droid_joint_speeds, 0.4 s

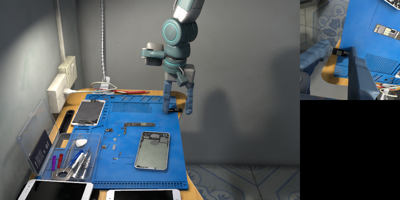R joints -57 69 92 12 15 45, 334 489 15, 0 10 -100, 0 100 10, 53. Torso joints 88. Camera -561 527 527, 88 2 -47, 2 -100 1

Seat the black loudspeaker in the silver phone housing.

[0.04, -0.03, 0.12, 0.81, -0.18, -0.84, 0.41, 0.000]
